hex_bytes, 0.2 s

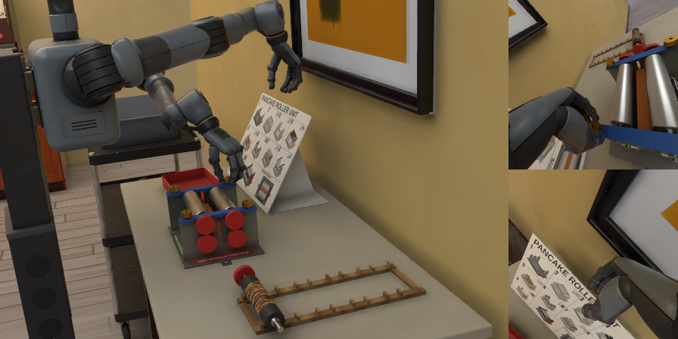R 48 351 1903, -34 93 -13, 82 36 45, 27, tips 17 25 124, 25 69 125, 6 69 124, -15 69 121. L -114 540 1627, 1 100 -1, -82 1 57, 19, tips 19 -29 123, 25 -64 124, 6 -65 124, -14 -43 57. Base. Camera 666, -2 31 95, 100 8 0

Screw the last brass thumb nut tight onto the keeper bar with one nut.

800800800800800800B778008008008008008008008008008008008008027DB8097FB7FC5C2C5F80881A8088017E38068007E6806800800800800800800
